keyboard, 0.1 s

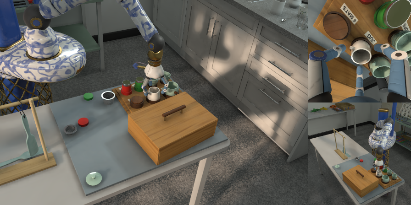R 48 880 1148, 1 100 1, 70 -1 71, 78, tips 0 -46 146, 41 24 146, -41 24 146. Base. Camera 979, 4 64 77, 100 -6 0

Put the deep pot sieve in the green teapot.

> a17 r8 s1 q1 z2
